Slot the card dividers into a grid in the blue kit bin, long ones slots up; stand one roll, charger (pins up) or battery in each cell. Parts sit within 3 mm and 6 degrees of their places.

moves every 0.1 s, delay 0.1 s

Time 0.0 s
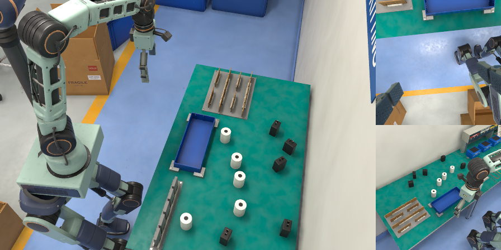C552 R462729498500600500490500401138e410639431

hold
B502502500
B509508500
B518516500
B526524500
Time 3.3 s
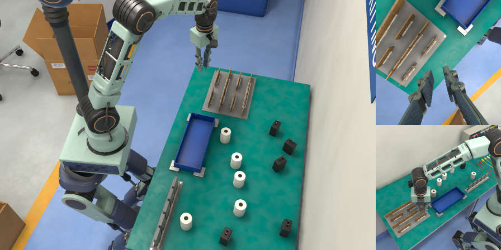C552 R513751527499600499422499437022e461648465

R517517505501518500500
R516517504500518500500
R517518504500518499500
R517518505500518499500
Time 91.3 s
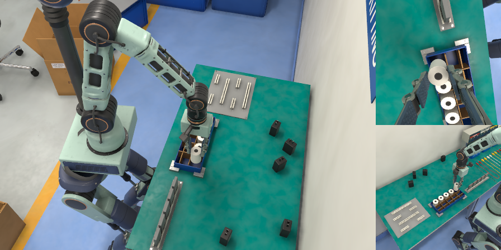C552 R505771436500600500403500526039e443639442

R500507500
R500515500
R501521500
R500523499
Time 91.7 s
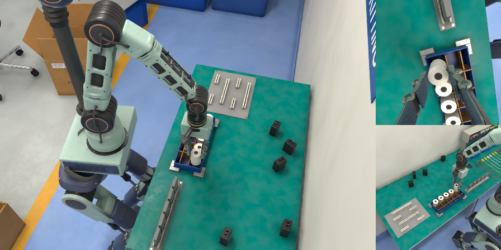C552 R505774436500600500404500526039e446640442

R499521500
R499515500
R500507500
hold
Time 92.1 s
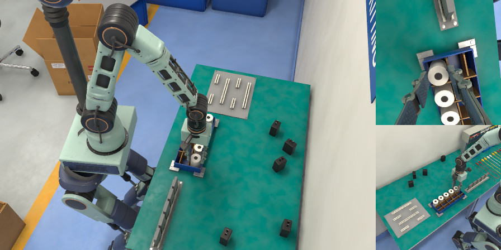C552 R505783436500600499403500526039e454642442

hold
R500502500500500500515
hold
R500501500
hold
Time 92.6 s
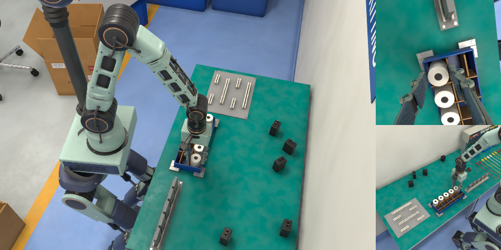C552 R505784436500600499403500526050e454642442

R500491500
R500476500
R495471492
R485479479
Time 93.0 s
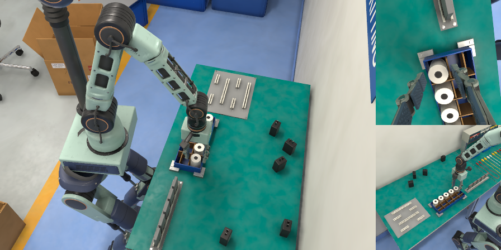C552 R505779436500600500404500526054e450641442

R477490468
R473497463
R472500463
R473501464
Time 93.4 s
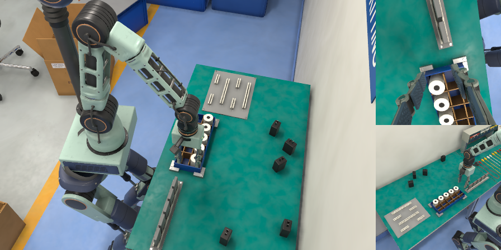C552 R496773424500600500403500526054e439639440

R478501469
R484502478
R491501488
hold
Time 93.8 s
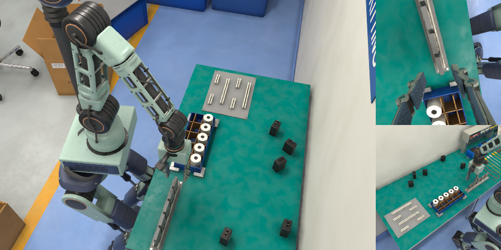C552 R487774412500600500403500526054e435638438

R499500499
R500500500500500500500
hold
hold
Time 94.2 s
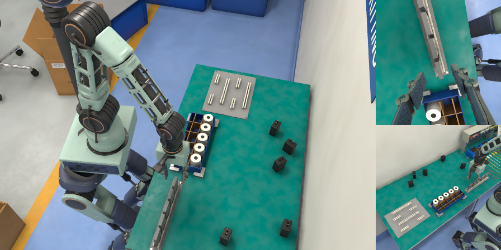C552 R486774410500600500403500526054e435638438

R500504500500500500472
R499510501
R499516501
R499519502500501500500
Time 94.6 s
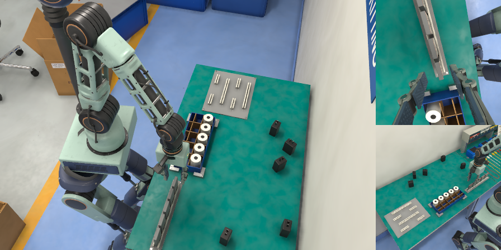C552 R485776410500600500403500526044e437638438

R500516501
R500511500
R500506500
hold
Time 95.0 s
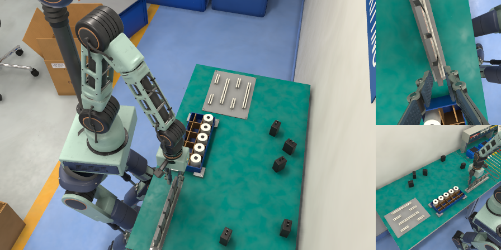C552 R485782410500600500404500527026e444640436

hold
hold
R500500500500500500474
hold
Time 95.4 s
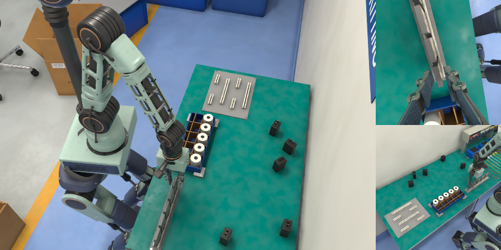C552 R485783410500600500404500527026e444640436

hold
hold
hold
hold
